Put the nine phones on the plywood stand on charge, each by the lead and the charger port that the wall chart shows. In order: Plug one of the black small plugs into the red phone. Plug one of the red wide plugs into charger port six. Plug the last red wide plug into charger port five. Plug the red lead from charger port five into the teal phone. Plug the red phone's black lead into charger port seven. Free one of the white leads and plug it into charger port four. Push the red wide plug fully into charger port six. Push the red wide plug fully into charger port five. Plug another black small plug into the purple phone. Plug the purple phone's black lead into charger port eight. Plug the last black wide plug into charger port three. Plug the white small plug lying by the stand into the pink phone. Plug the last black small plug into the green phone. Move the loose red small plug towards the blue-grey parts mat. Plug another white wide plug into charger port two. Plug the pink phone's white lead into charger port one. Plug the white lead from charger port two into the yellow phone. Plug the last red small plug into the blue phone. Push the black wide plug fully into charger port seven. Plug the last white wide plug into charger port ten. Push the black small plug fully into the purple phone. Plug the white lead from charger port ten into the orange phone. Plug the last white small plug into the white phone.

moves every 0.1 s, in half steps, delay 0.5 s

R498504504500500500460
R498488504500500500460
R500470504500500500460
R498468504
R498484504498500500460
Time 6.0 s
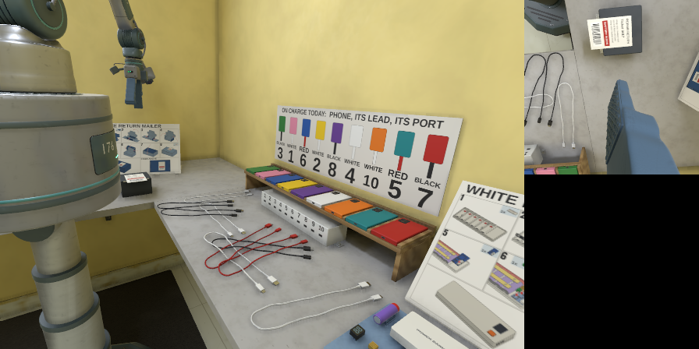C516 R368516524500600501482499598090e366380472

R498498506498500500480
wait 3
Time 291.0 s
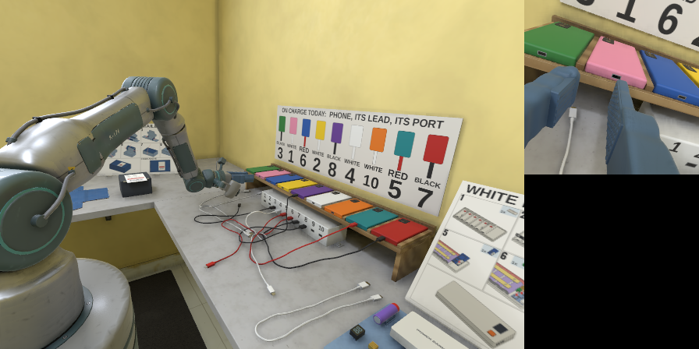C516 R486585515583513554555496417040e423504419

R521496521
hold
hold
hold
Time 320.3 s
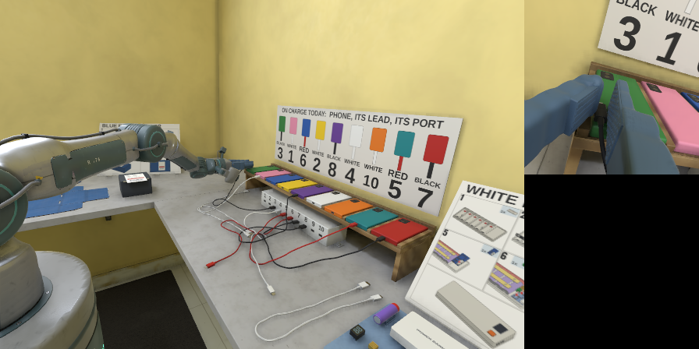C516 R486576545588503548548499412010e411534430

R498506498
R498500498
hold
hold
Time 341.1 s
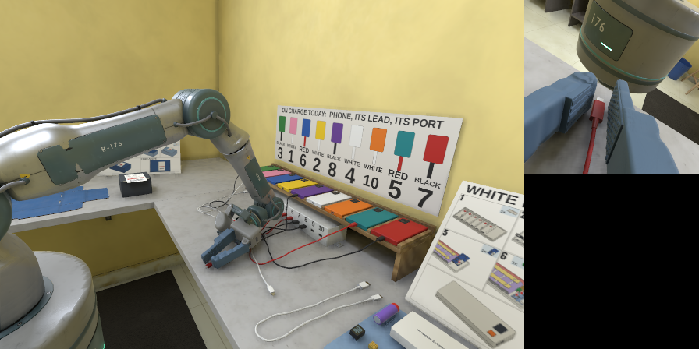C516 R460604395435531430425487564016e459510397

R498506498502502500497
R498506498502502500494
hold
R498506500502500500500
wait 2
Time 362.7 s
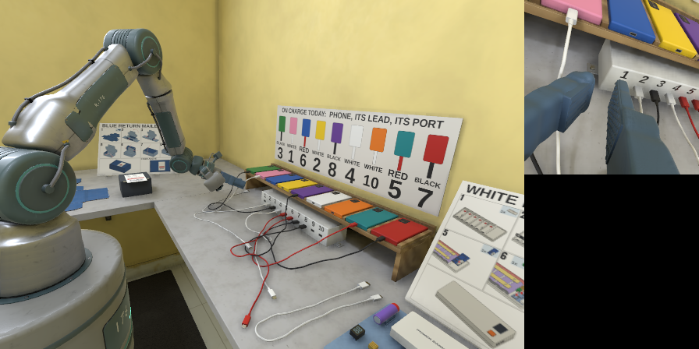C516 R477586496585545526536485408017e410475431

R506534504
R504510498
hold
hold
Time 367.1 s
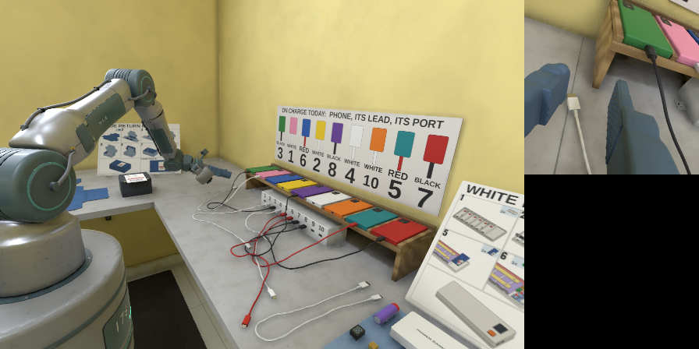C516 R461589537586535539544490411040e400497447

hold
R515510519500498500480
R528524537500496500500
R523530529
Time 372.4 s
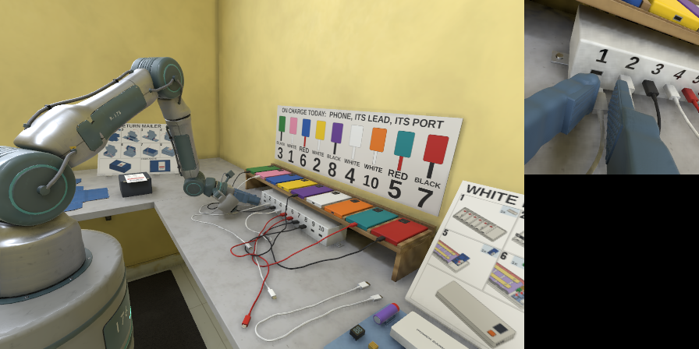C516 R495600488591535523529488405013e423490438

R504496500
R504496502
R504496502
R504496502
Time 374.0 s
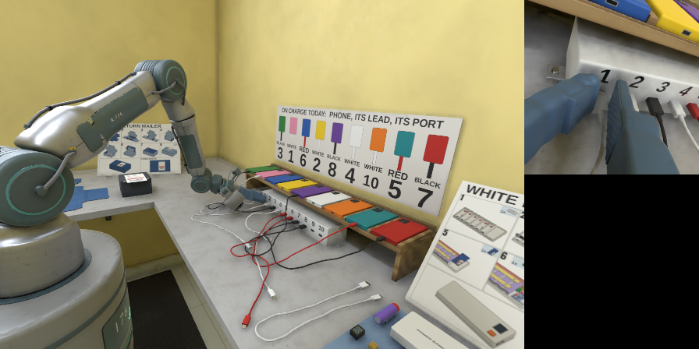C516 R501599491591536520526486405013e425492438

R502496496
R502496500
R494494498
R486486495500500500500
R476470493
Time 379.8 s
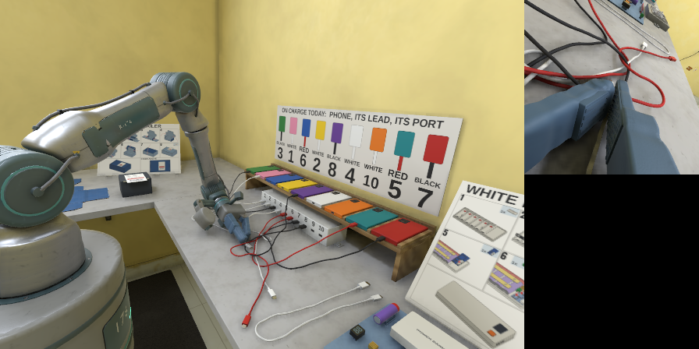C516 R486605421551531420423475441001e434499437

R492478506531502523500
R490478510533500523500
R485476513533500523500
R483472517531500523500
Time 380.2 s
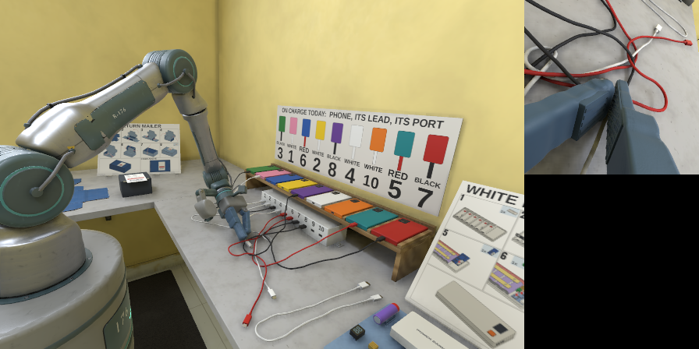C516 R485603422545554429427475436001e433487430

R481470523527500521500
R477468529521502517500
R473470533512502511500
R470472535
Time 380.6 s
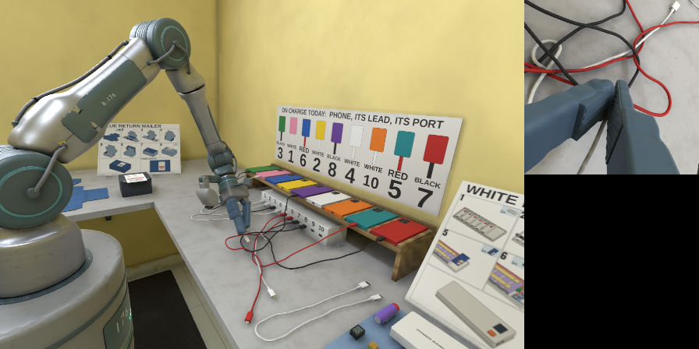C516 R483599424534575444431479431001e432473418

R479482523
hold
hold
hold
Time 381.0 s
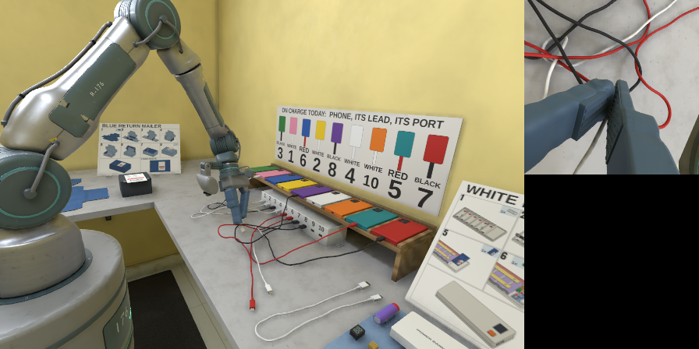C516 R479593430522588458434482427000e430464409

hold
hold
R489498516498484496500
R481500531494470492500
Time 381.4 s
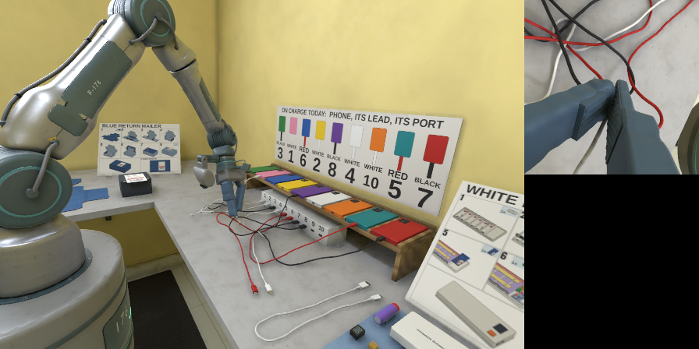C516 R476591434522588458434482427000e427462409

R472500543492462490500
R472500543490462490500
R474500541490464490500
R476500537492466490500
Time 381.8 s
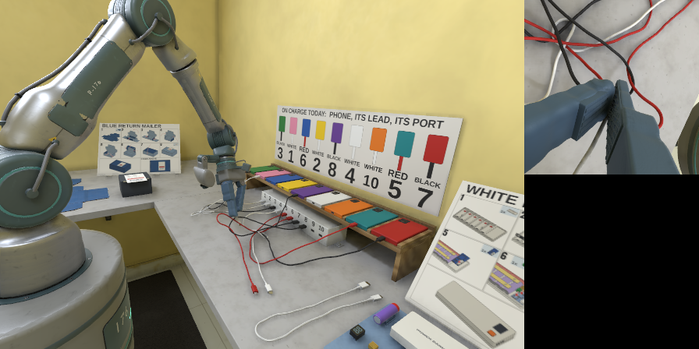C516 R476591434522588458434482427000e427462409

R485498523496478494500
hold
hold
R498498498
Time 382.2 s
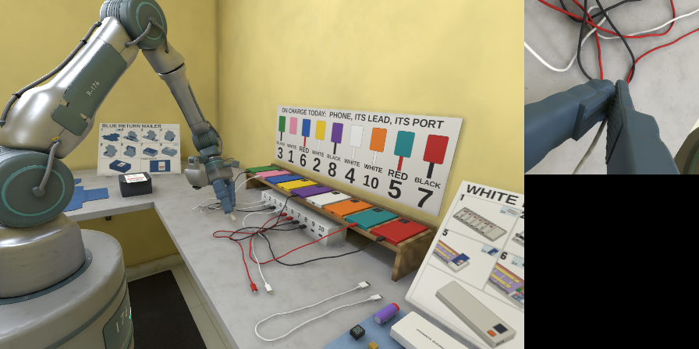C516 R471591443539583461454481413000e420463414

hold
hold
hold
hold
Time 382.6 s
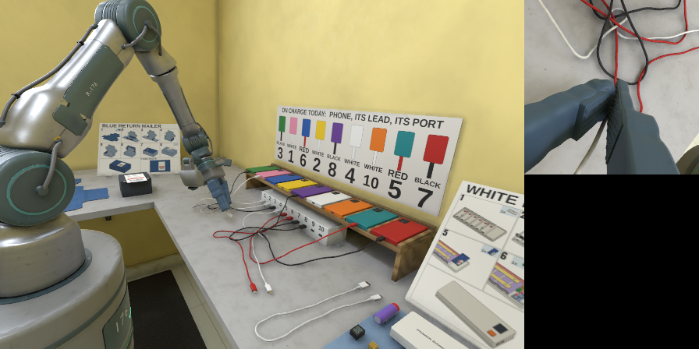C516 R469591447547581464465480409000e416464417

R496508506493496486500
R493518514487492471500
R489524520483492465500
R489520518483492465500
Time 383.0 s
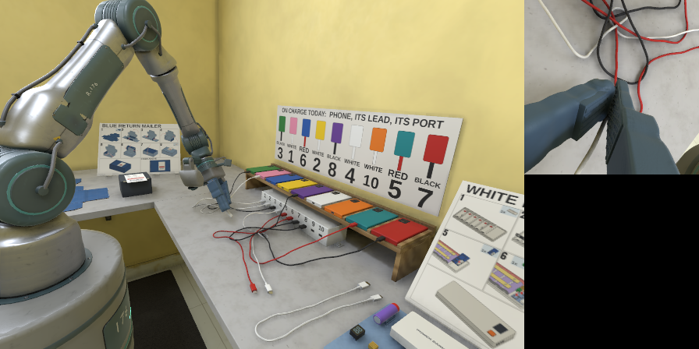C516 R468591447547581464465480409000e416464417

R489520516484492463500
R489522516484490463500
R489522516481490465500
R489520516483492467500
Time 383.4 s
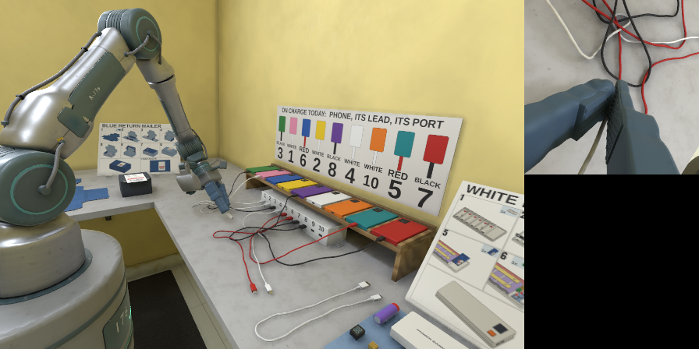C516 R468594449557572461465479409000e414468422

R492520510487494471500
R494520502491498478500
R498516498495500488500
R500510498498500496512
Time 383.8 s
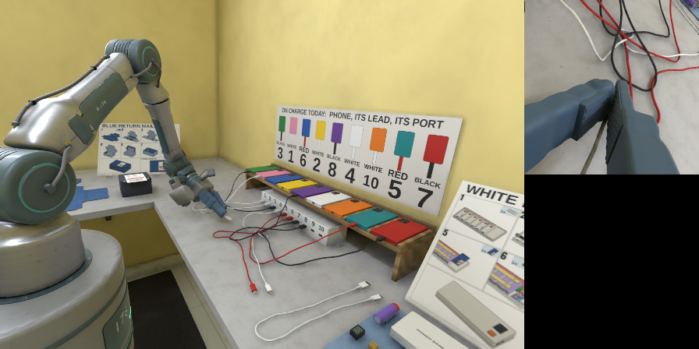C516 R466599453575550458465476409000e409480435

R498502496
R496496494
R496494494
R500496498500500500507
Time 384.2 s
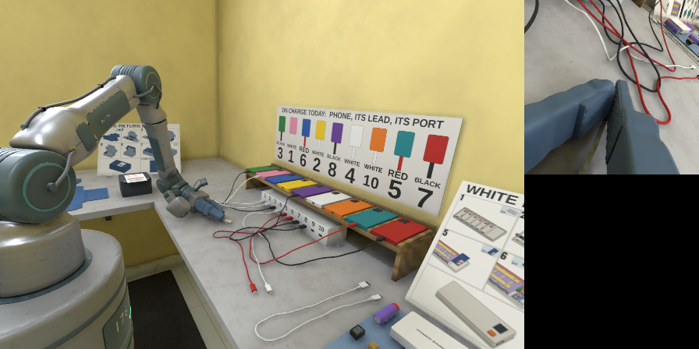C516 R464604455584532456463475411000e404495445

R500486498
R498472498502500500525
R491464488512500497500
R485466479522500491500
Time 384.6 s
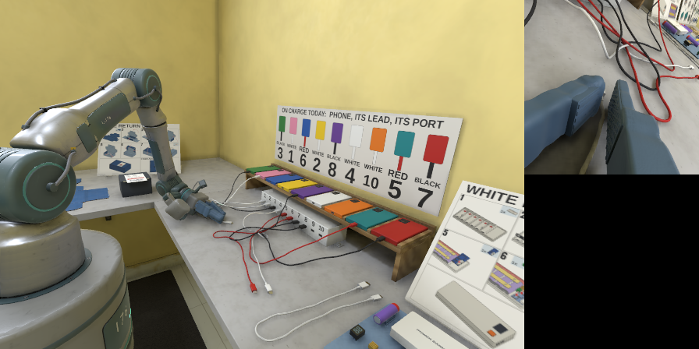C516 R464604454584531456463475411012e404497446

R489480484518500493500
R494490492508500496500
hold
hold
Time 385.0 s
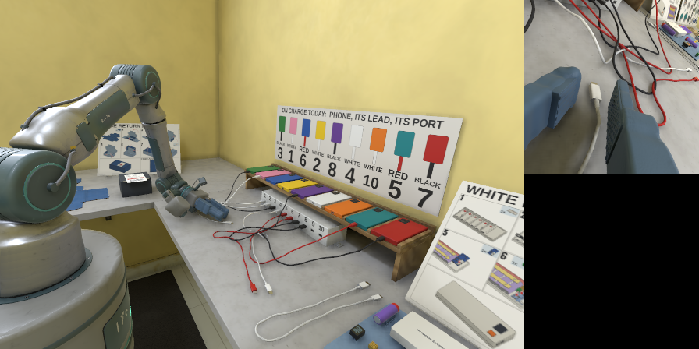C516 R464601454584531457463476410039e404494445

R498468498500500500490
R498434498
R498406498
R500398498
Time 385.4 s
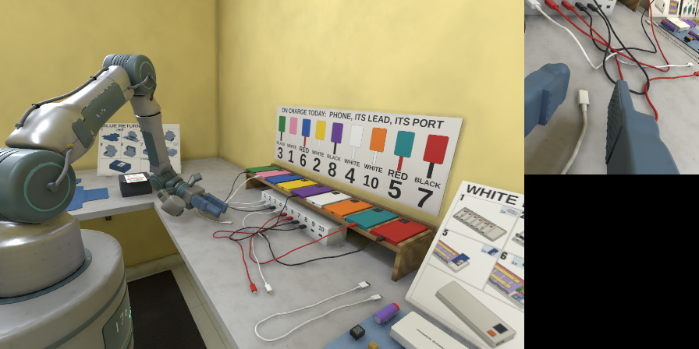C516 R462597451586532460462487408040e402489442

R500394498
R500400498
R498434498
R498474498
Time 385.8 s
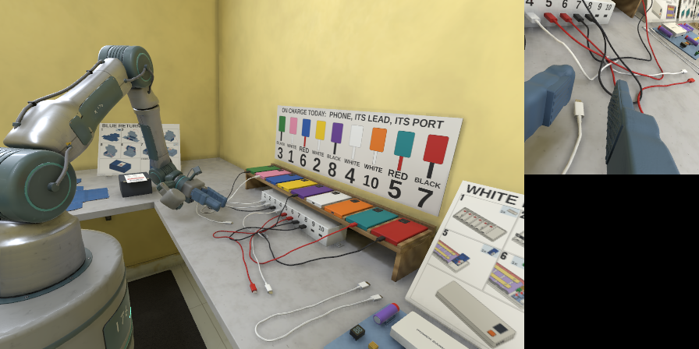C516 R462589451586532460462487408030e402484439

hold
hold
hold
hold
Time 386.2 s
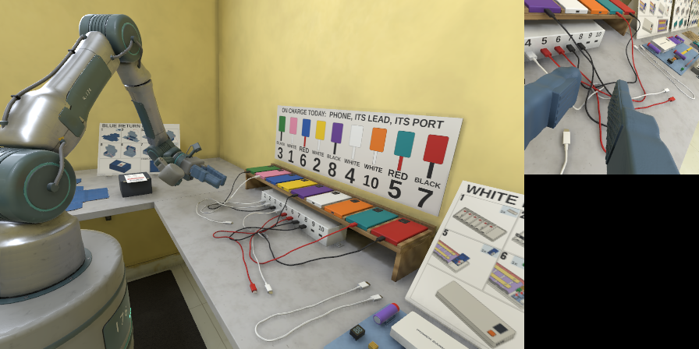C516 R462569451586533461463487408030e400469427

B501497500
B505488500
B510475500
B514462500
B518452500
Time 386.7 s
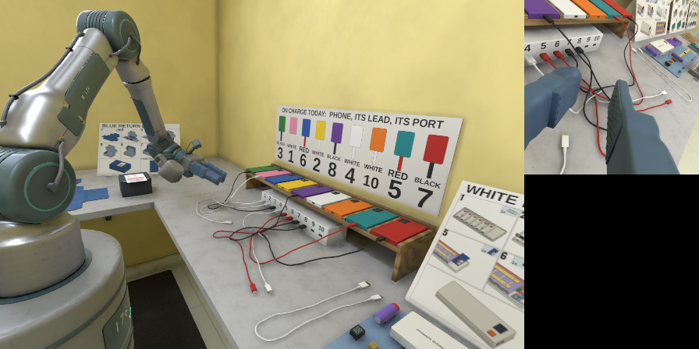C516 R462568452586532460462487408030e400468425

B521444500
B522440501
B522441501
B521444500
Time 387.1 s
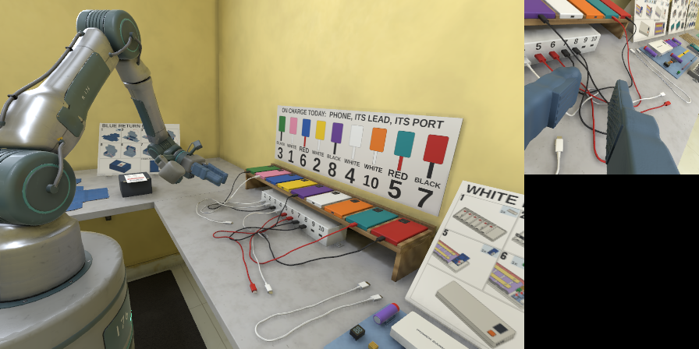C516 R465568448586532460462487408030e403468421

B519451500
B515461500
B510473500
B504486500
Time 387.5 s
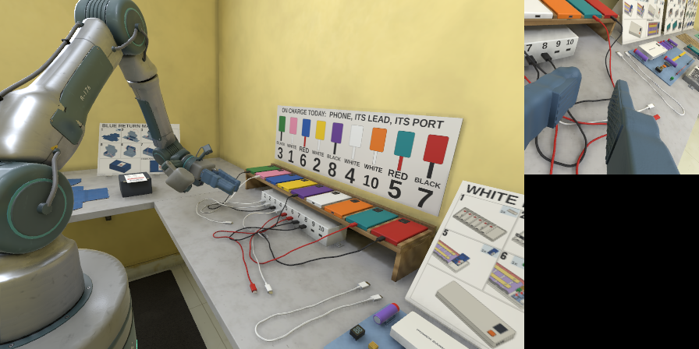C516 R477568427586532460462487408030e415468401

hold
hold
hold
hold
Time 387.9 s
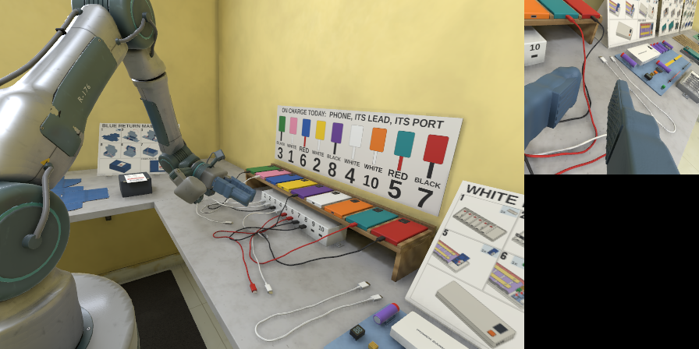C516 R489568409586533460463487408030e426468383

hold
hold
hold
R479508527500496500510
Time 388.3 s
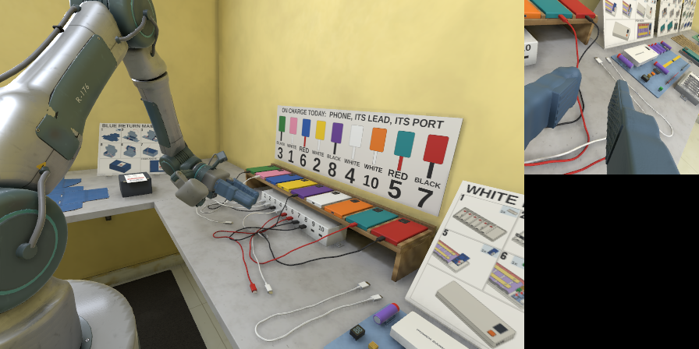C516 R490568406586532460463487408030e428468380

R459520558500490500500
R447528578500486500500
R447528578500486500500
R449526576502486500500
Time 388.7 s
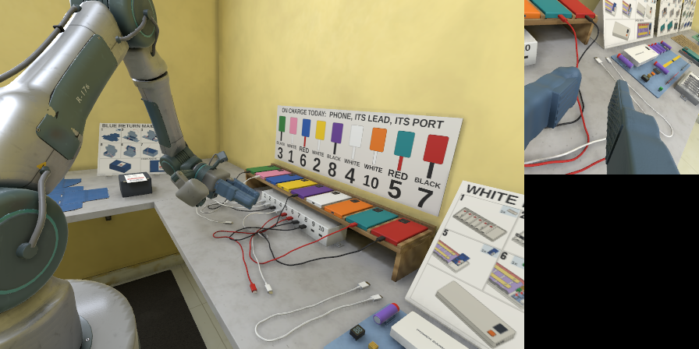C516 R491568406586532460462487408030e428468380

R449526576502484500500
R447526578500482500500
R447528578500484500500
R449530576502484500500
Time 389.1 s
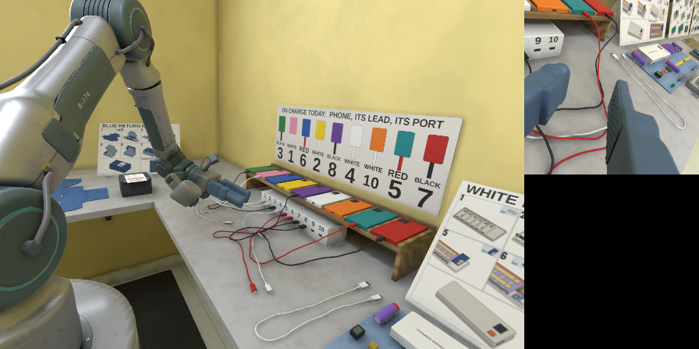C516 R482572418588532466469487406040e424472385

R453536574502484500500
R465550563500484500500
R480562549500484500500
R499562526500488500500
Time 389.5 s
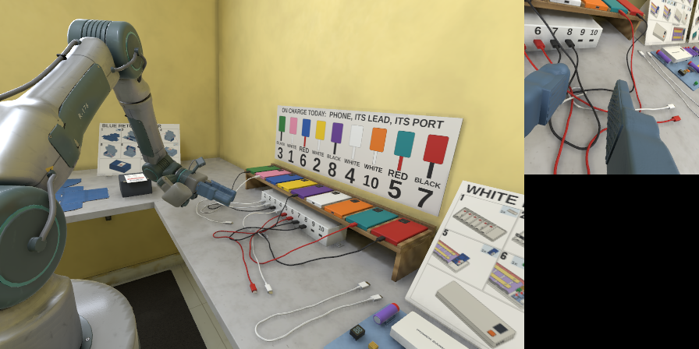C516 R472578434592532476479487403040e416481392

R508552508502492500500
R510530498
hold
R500498498
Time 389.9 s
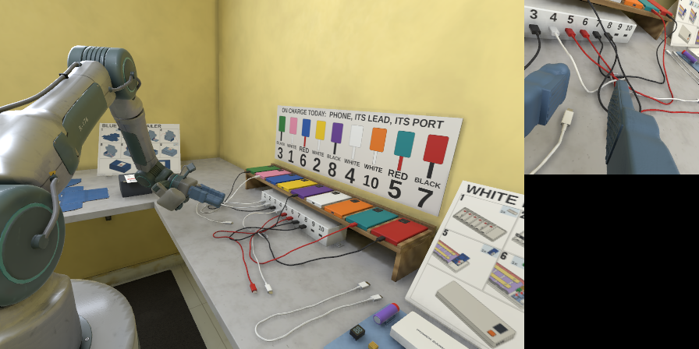C516 R463588449594532485489487401040e410491398

hold
R502500500500498500477
R526514505500500500500
R548528508500502500500
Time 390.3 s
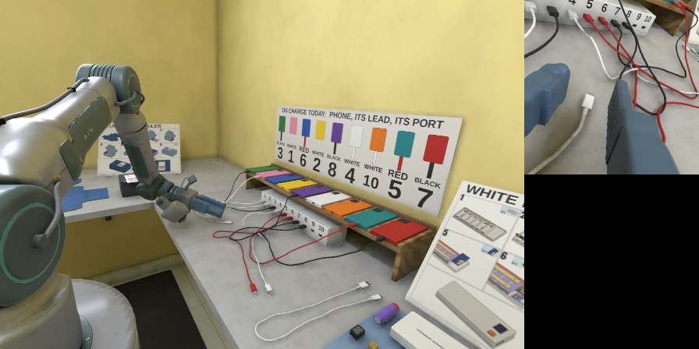C516 R464597451594532490493488401040e409500402

R540530506
R514520501
R498510498500500500500
R498508498
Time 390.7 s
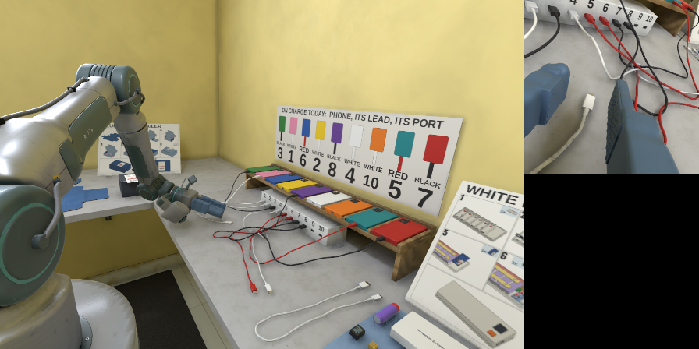C516 R465597451594532491494488401039e409500402

R500506500
R500504500
R498502498
hold
